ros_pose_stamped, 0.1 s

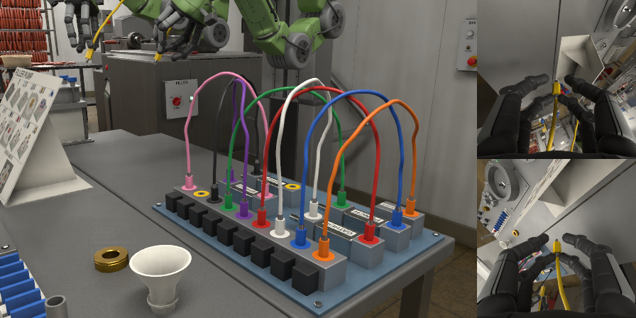R 578 -74 332, 17 34 -93, -58 -73 -37, 20, tips 18 -19 147, 18 17 146, -18 10 147, -18 -9 146. L 455 120 325, 41 -44 -80, 91 8 42, 23, tips 18 19 147, 18 -20 146, -18 -10 146, -18 9 146. Base. Camera 954 1005 355, -60 -74 -29, -78 63 0
right_pose: {position: {x: 0.5783, y: -0.0740, z: 0.3325}, orientation: {x: -0.929, y: 0.317, z: -0.026, w: 0.191}}
right_gripper: {position: 0.0202}
right_thumb: {thumb_x: 0.0184, thumb_y: -0.0190, thumb_z: 0.1465}
right_index: {index_x: 0.0184, index_y: 0.0172, index_z: 0.1463}
right_middle: {middle_x: -0.0184, middle_y: 0.0105, middle_z: 0.1467}
right_ring: {ring_x: -0.0184, ring_y: -0.0086, ring_z: 0.1464}
left_pose: {position: {x: 0.4552, y: 0.1203, z: 0.3255}, orientation: {x: 0.677, y: 0.665, z: -0.009, w: 0.316}}
left_gripper: {position: 0.0230}
left_thumb: {thumb_x: 0.0184, thumb_y: 0.0194, thumb_z: 0.1467}
left_index: {index_x: 0.0184, index_y: -0.0196, index_z: 0.1464}
left_middle: {middle_x: -0.0184, middle_y: -0.0100, middle_z: 0.1463}
left_ring: {ring_x: -0.0184, ring_y: 0.0093, ring_z: 0.1462}
base: {forward: 0.0000, left: 0.0000, turn_left: 0.000}

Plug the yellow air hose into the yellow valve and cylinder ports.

right_pose: {position: {x: 0.5782, y: -0.0740, z: 0.3325}, orientation: {x: -0.929, y: 0.318, z: -0.026, w: 0.191}}
right_gripper: {position: 0.0232}
right_thumb: {thumb_x: 0.0184, thumb_y: -0.0197, thumb_z: 0.1467}
right_index: {index_x: 0.0184, index_y: 0.0187, index_z: 0.1469}
right_middle: {middle_x: -0.0184, middle_y: -0.0434, middle_z: 0.0939}
right_ring: {ring_x: -0.0184, ring_y: 0.0441, ring_z: 0.0936}
left_pose: {position: {x: 0.4552, y: 0.1204, z: 0.3255}, orientation: {x: 0.677, y: 0.665, z: -0.009, w: 0.316}}
left_gripper: {position: 0.0233}
left_thumb: {thumb_x: 0.0184, thumb_y: 0.0195, thumb_z: 0.1467}
left_index: {index_x: 0.0184, index_y: -0.0199, index_z: 0.1465}
left_middle: {middle_x: -0.0184, middle_y: 0.0428, middle_z: 0.0955}
left_ring: {ring_x: -0.0184, ring_y: -0.0434, ring_z: 0.0954}
base: {forward: -0.0001, left: 0.0001, turn_left: 0.000}
